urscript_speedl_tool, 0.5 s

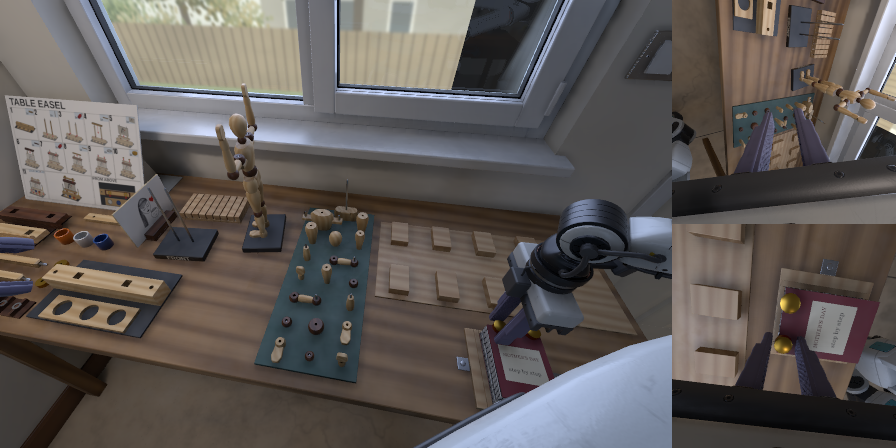R 306 503 237, -1 100 1, -17 0 -99, 33. L -313 218 163, 25 77 59, -15 -57 81, 30. Base. Camera 568, 0 70 71, 100 0 0

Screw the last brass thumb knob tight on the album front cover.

speedl(in_tool([0.016, -0.021, -0.105, 0.00, 0.01, -0.66]), a=5) # right
rq_move(112) # right
speedl(in_tool([0.000, 0.000, 0.000, 0.00, 0.00, 0.00]), a=5) # left
rq_move(196) # left
set_base([0.000, 0.000, 0.000])
